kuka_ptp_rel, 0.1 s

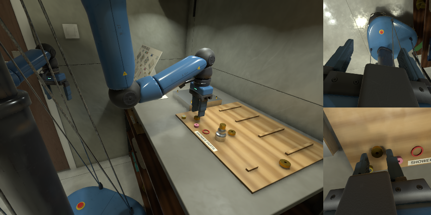R joints 42 -2 113 0 -111 7, 330 -440 51, 1 -1 -100, -75 -66 0, 38. L joints 15 -30 135 0 -105 -1, 242 260 46, 0 0 -100, 25 -97 0, 94. Torso joints 743. Base. Camera -293 -485 377, 84 29 -46, 33 -94 1

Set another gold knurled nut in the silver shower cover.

R: PTP_REL {A1 0.01, A2 -0.25, A3 -1.01, A4 0.00, A5 1.29, A6 -0.01}
L: PTP_REL {A1 0.10, A2 -0.04, A3 0.02, A4 0.02, A5 0.03, A6 -0.10}
